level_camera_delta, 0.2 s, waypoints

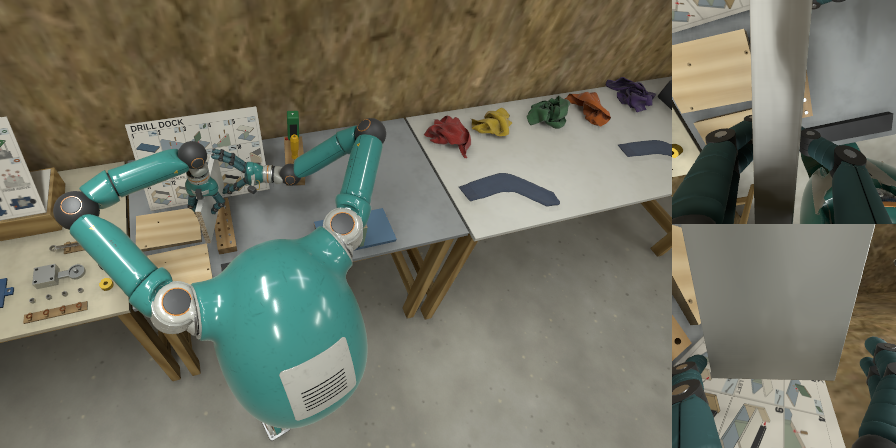R -312 1064 952, -100 3 -2, -3 -100 1, 126, tips 0 -90 136, 12 89 137, -12 88 137. L -318 1061 798, 0 100 0, 100 0 1, 9, tips 0 13 144, 12 -13 146, -12 -13 146. Base. Camera 1235, 5 81 58, 100 -7 0

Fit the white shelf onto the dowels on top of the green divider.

R509500500t500500500i500500500m500500500 L500499500501500500491t500461471i500535479m500532481 B500500500
